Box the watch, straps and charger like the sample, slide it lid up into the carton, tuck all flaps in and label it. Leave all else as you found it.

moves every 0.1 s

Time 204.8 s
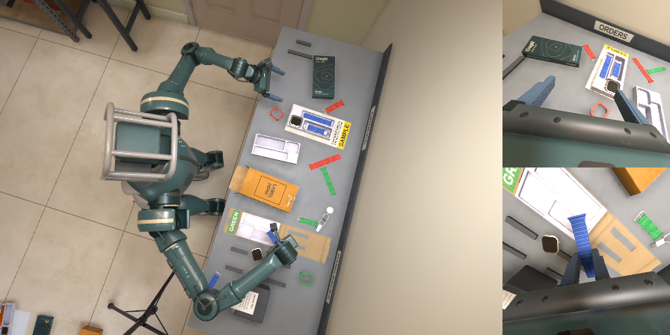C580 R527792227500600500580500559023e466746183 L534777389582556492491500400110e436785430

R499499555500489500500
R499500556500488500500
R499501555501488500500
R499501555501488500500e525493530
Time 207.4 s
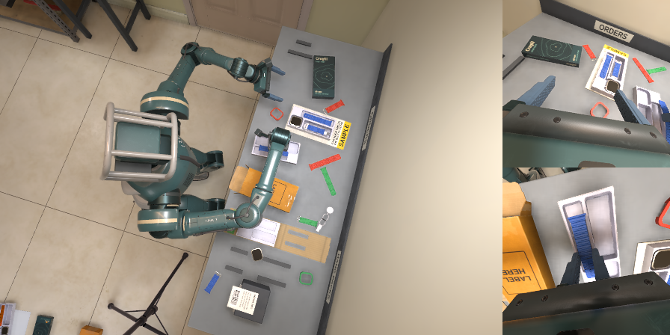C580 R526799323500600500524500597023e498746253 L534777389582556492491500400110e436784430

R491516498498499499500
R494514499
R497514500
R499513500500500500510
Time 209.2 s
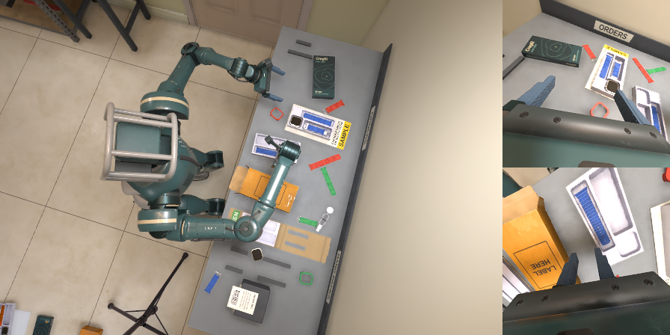C580 R531792308494600503552501586032e498743241 L534777389582556492490500400110e436785430

R516499472503519504500
R516500472503518504500
R516500472503519504500
R516501473504519504500
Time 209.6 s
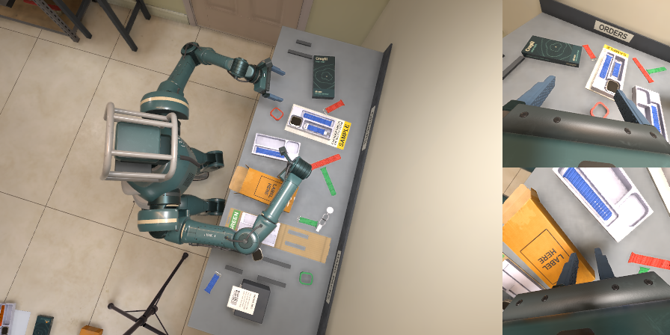C580 R537792296490599511573500568032e497744231 L534777389582556492491500400110e436785430

R517501473504519503500
R517501473504518502500
R517501473505518502500
R517502473505519502500
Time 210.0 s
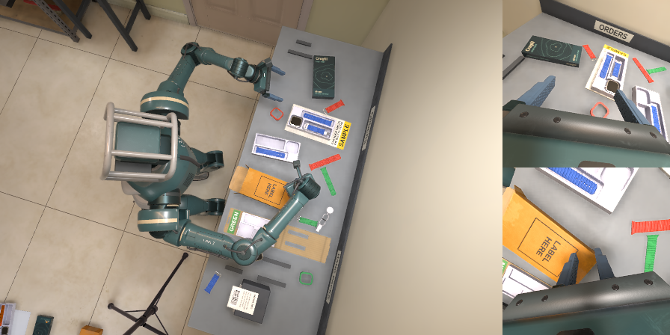C580 R543792286490598519587499548032e495747222 L534777389582556492491500400110e436785430

R517503473505519502500
R517503473505518502500e493501482
R518504472505518501500e493502482
R518504472505519500500
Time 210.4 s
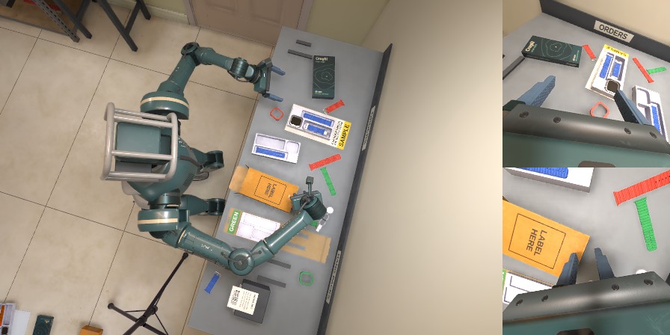C580 R551794273495595530598499519032e492748215 L534777389582556492491500400110e436785430

R518505473505519500500
R519505473505519500500
R519505472506518500500
R518505471506518499500
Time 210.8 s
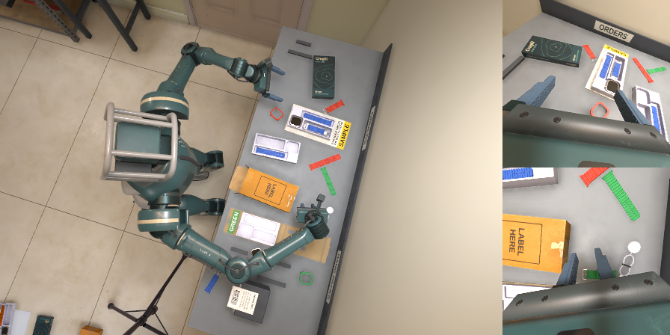C580 R559796262505593538600498492032e489751208 L534777389582556492491500400110e436785430

R518506472505519499500
R519507472505519499500
R519508472505519498500
R519509471505519497500
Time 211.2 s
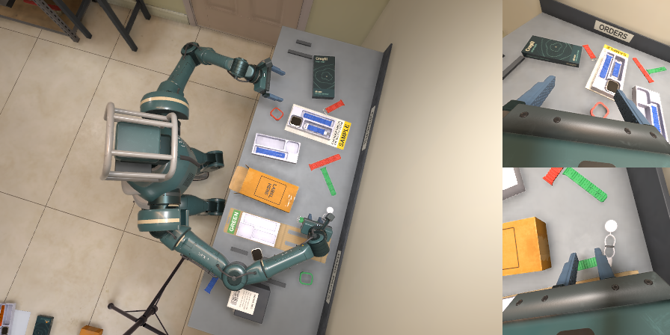C580 R566798251516590542595498468032e486754202 L534777389582556492491500400110e436785430

R518511472505518498500
R516510476504515498500
R512507481503512498500
R507504490
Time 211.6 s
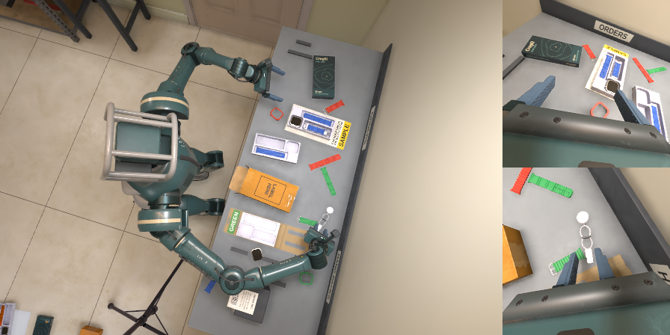C580 R573802239530586542583498445032e483757199 L534777389582556492491500400110e436785430

hold
R500500501500500500500
hold
hold
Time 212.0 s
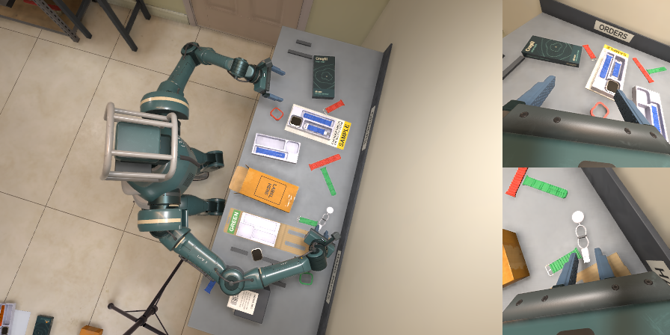C580 R573803239531585542582498443032e483757198 L534777389582556492491500400110e436785430

hold
hold
R502507505
R503514509
R502518510500500501500
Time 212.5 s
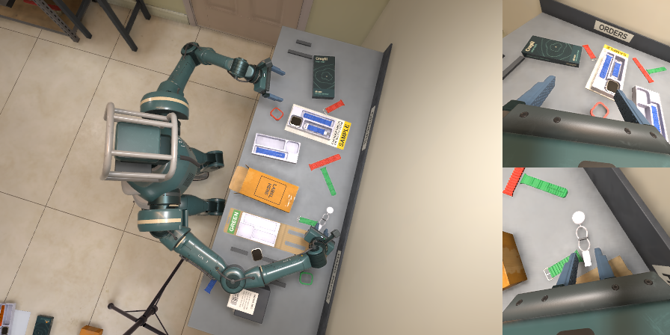C580 R574806241531585542582498443032e484759200 L534777389582556492491500400110e436785430

R501516506
R501513503
R501511501
R500506500
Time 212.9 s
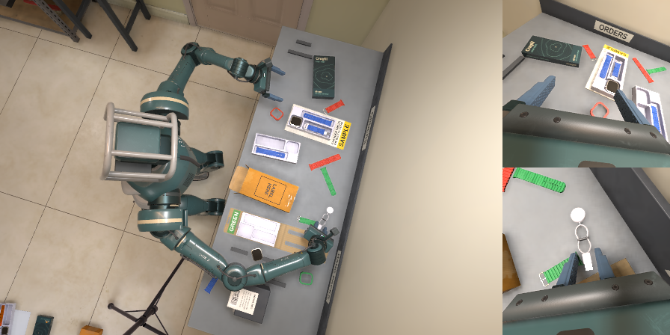C580 R575811242531585542582498443032e485761201 L534777389582556492491500400110e436785430

hold
hold
R500503500499500500479
hold
hold
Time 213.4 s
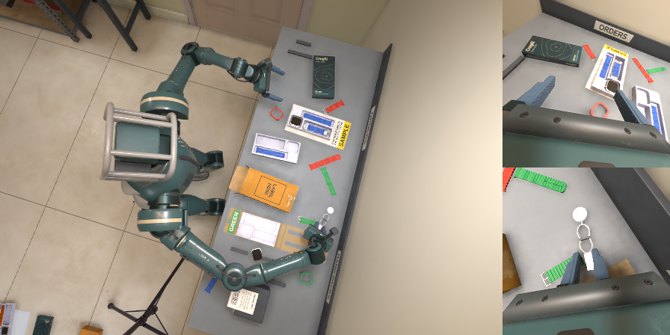C580 R574811243531585542582498443018e485761201 L534777389583556492491500400110e436785430

hold
hold
hold
R500503499500500500495
hold
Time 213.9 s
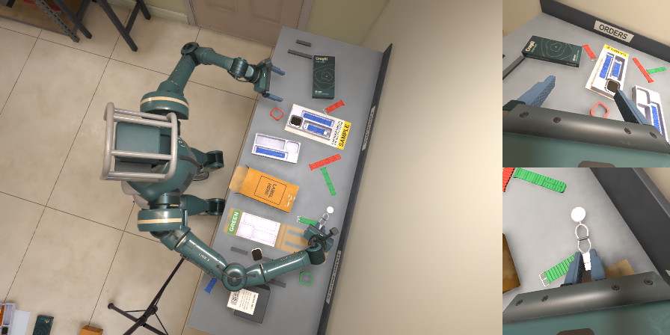C580 R574811243531585542582498443015e485761201 L534777389582556492491500400110e436785430

hold
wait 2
R500490499
R500476500
R499464504500501500500
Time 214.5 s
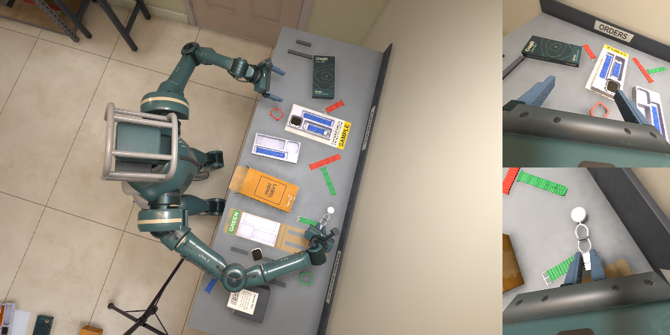C580 R575807242531585542582498443015e485759200 L534777389582556492491500400110e436785430

R497462509500503501500e499480500
R493465522500508501500e496476498
R488471534500513500500e496478497
R485477542500516500500
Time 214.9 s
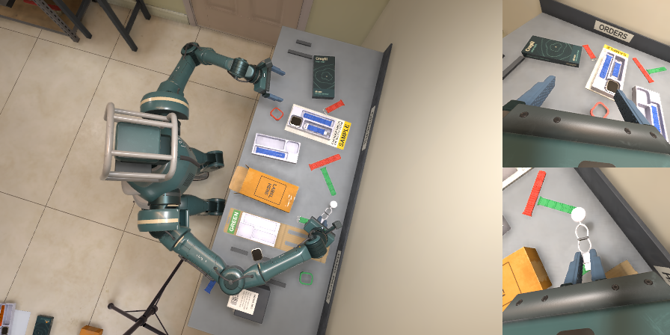C580 R572793251535586538576498434015e484750200 L534777389582556492491500400110e436785430

R483480545500517500500
R483484547500518501500
R483485548500518501500
R482487548500518500500
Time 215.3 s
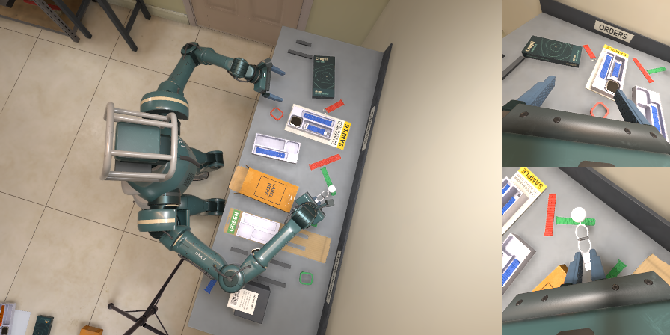C580 R565785270544586528557498418015e485742204 L534777389582556492491500400110e436785430

R481489548501519500500
R482491547501519501500
R482492548500519501500
R481494549500519500500
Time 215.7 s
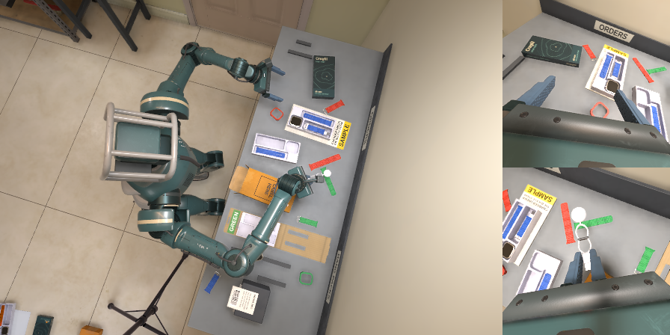C580 R558781288550585517536498407015e490734218 L534777389582556492491500400110e436785430

R481496547500519500500
R481498546500519500500e505484553
R482501546500518501500
R484503539500515500500
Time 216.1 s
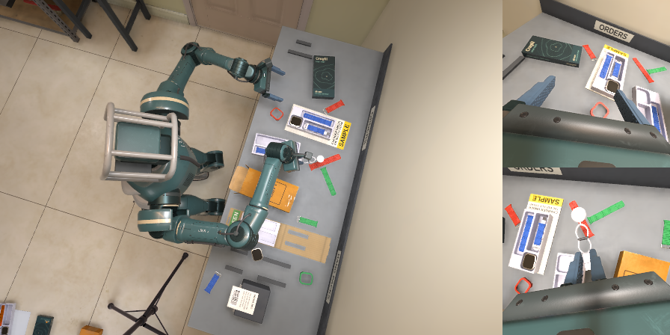C580 R551780308553585503509497400015e493728240 L534777389582556492491500400110e436785430

R487504530500512500500
R493502515501507500500
hold
hold
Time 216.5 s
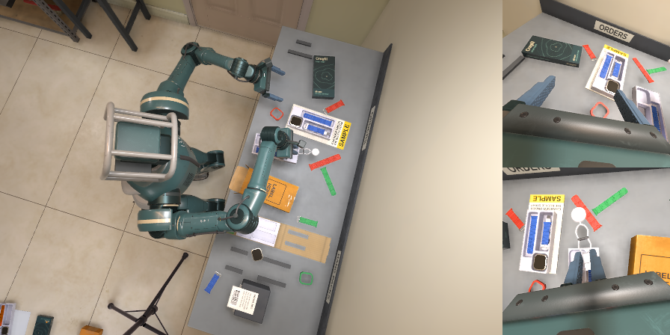C580 R547780318553585495494498400015e493728250 L534777389582556492491500400110e436785430

hold
B499501500
B497504498
R500500501 B492509495
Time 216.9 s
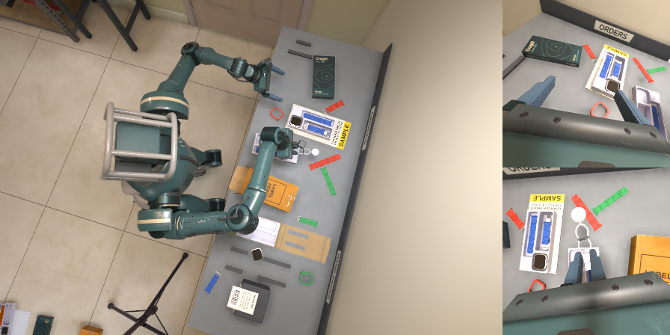C580 R546781318553585496494498400015e492728250 L534777389582556492490500400110e435785431

R500500501 B485515491
B479521488
B474527486
B471531484
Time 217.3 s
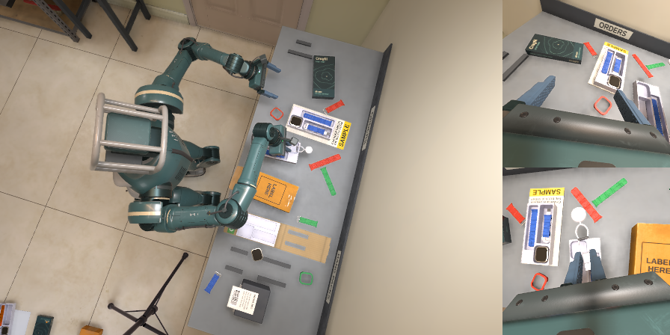C580 R540781321553585494492498400015e482728256 L529777392582556490488500401110e431785438

B468534481
B466536480
B465537480
B466536480
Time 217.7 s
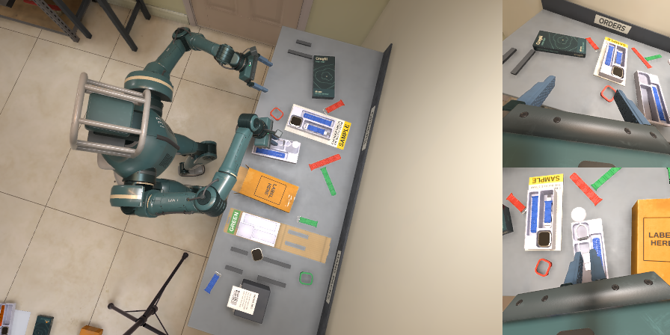C580 R526781328553585491486498401015e465728266 L520777399582556485482500402110e424785451

B468535481
B470532482
B473528484
B478523487
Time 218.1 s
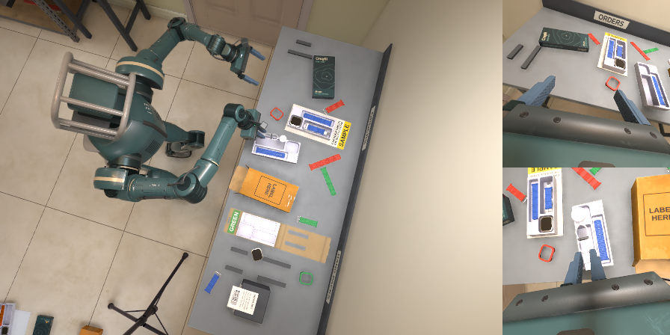C580 R514781335552585488481498402015e449728276 L511777407581556481477500403110e419785463

B483518490
B489511494
B495505497
hold
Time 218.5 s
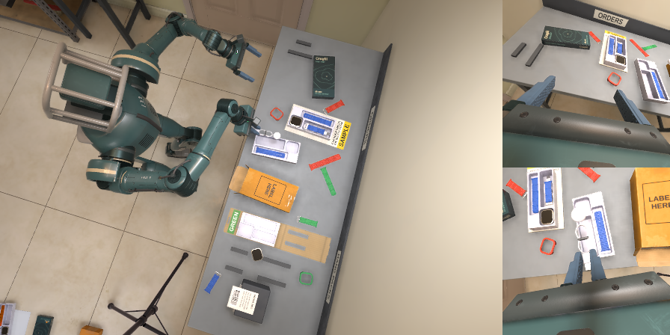C580 R508780339552585487478498402015e443728280 L507777411580556479474500403110e417785468

hold
hold
hold
R500510500
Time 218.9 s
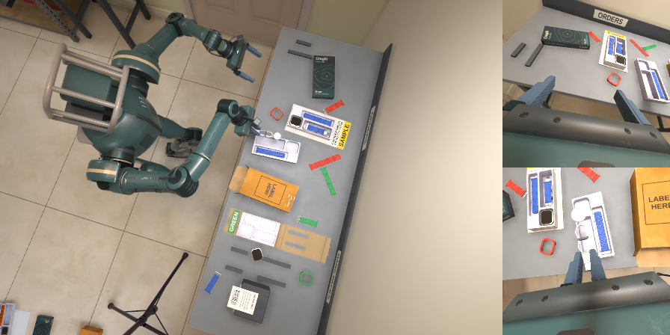C580 R508781339552585487478498402015e444728280 L507777411580556479474500403110e417785467

R501520499
R502529499
R502531498
R501528499500500499500
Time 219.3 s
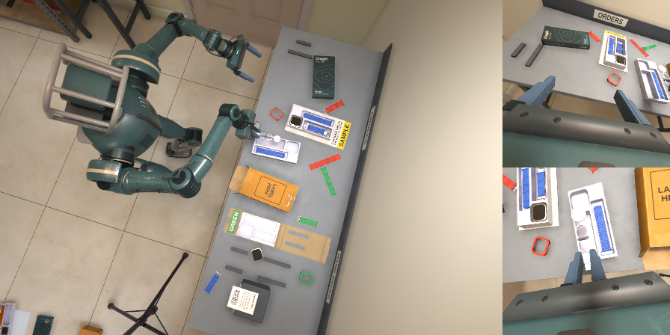C580 R508791338552585487478498402015e445733280 L507777411580556479474500403110e417785468

R501520499
R500511500
hold
hold
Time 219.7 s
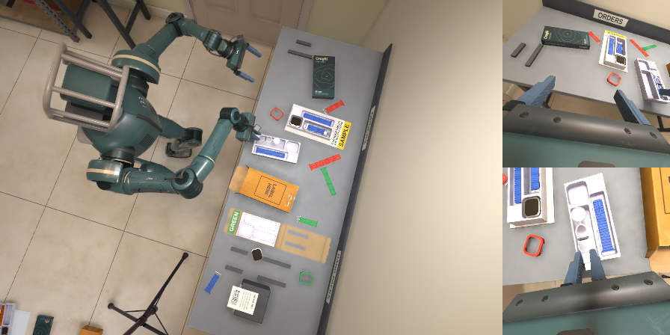C580 R509797338552584487478499402015e446735280 L507777411580556479474500403110e417785468

hold
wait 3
R507505498499500500500
R514510497
R514513497
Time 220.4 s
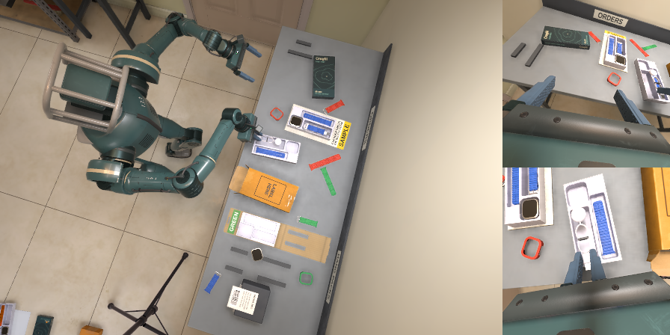C580 R511799337552584486478498402015e447737281 L507777411580556479474500403110e417785468

R510513499500499500500
R505513499
R502512500
R500512500
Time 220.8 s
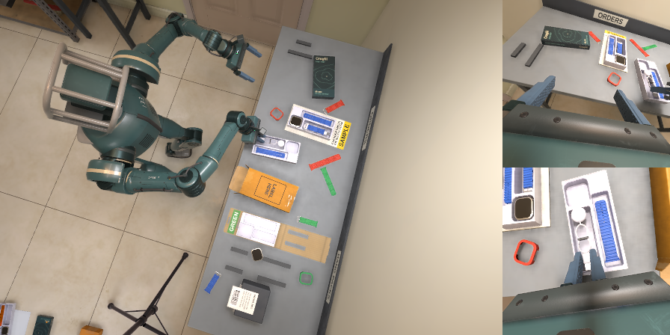C580 R514804337552584487479497402015e448740282 L507777411580556479474500403110e417785468

R500513500
R500513500
R500511500499500500510
R500507500500500500503
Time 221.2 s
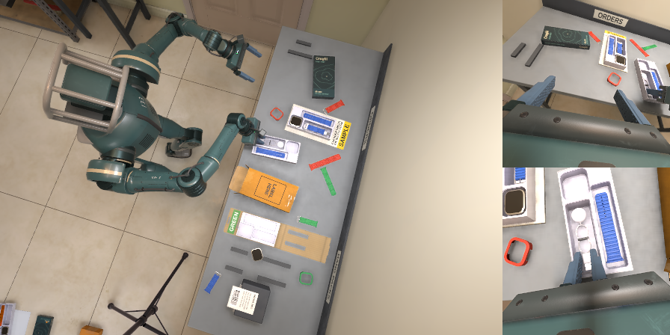C580 R514809337552584486479497402021e449743282 L507777411580556479474500403110e417785468

hold
hold
hold
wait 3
R500491500
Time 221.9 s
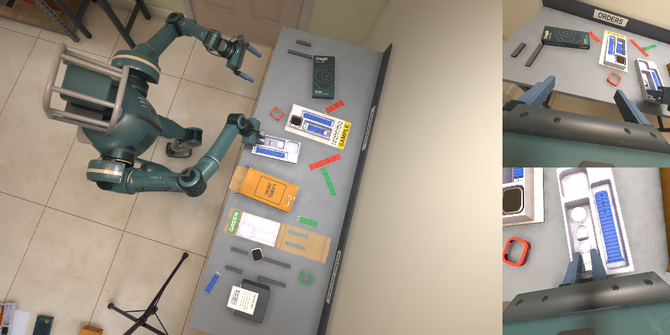C580 R514810337552584487479497402018e449744282 L507777411580556479474500403110e417785468

R500482500
R500476500
R500475499499500500518
R500468496500497500500
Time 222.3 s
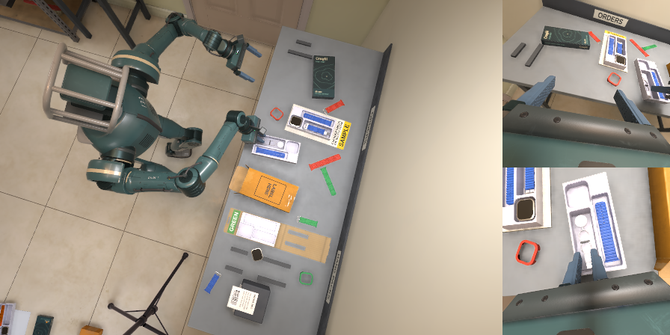C580 R514801337552584486479497402022e448739282 L507777411580556479474500403110e417785468

R499465492500493499500
R498470486500488498500e491482474
R497480482500484497500
R497487478500482497500
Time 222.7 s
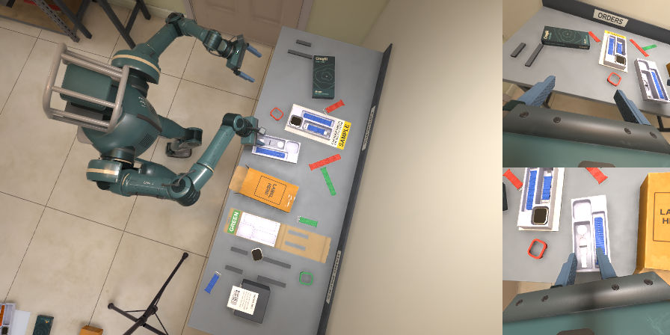C580 R513789332556583495495497400036e444733271 L507777411580556479474500403110e417785468

R497490478500482497500
R497490479500482497500
R496490480501482497500
R496492479501482497500
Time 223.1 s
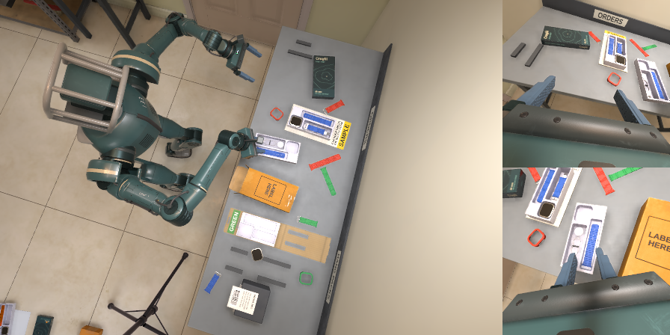C580 R511785323558581510521497402036e438733255 L507777411580556479474500403110e417785468

R496493479501482497500
R496494479501482497500
R496494479502482497500e482509470
R495495479502481498500e482509473
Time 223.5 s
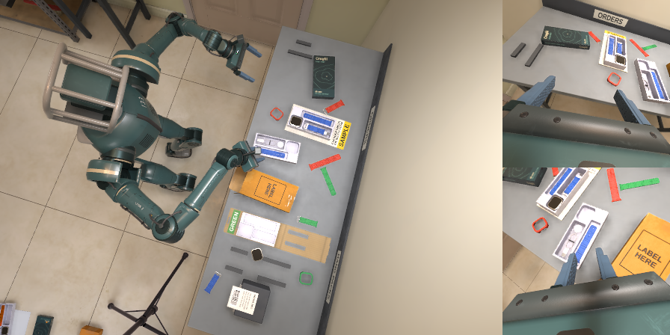C580 R510783315557579525543497410036e431737241 L507777411580556479474500403110e417785468

R495494478502481498500
R495495479502482497500
R495495478502482497500
R494496479502482498500
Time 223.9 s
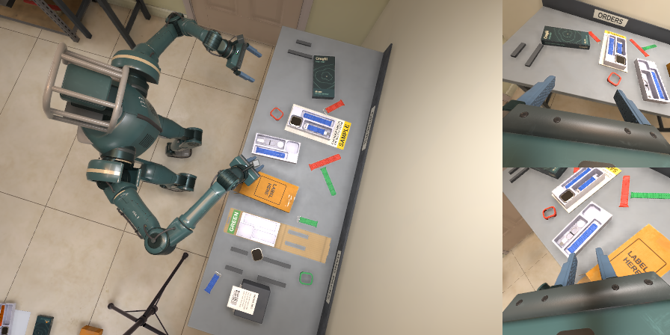C580 R507780305549575544568498427036e424742231 L507777411580556479474500403110e417785468

R494496479502481498500
R494497479502481498500
R493497478502482498500
R493498479503482498500
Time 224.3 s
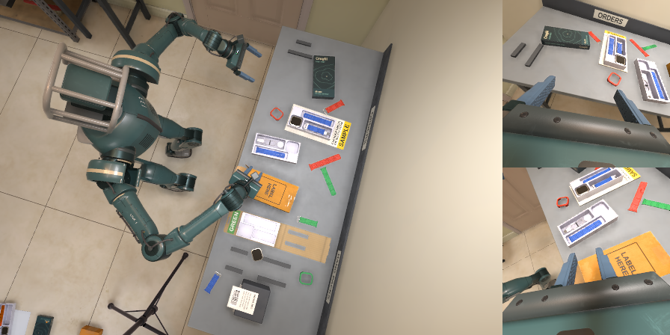C580 R504779296537573558585499447036e420749227 L507777411580556479474500403110e417785468

R493499479503481498500
R493500478503481499500
R492500478503482499500
R492501478503482499500
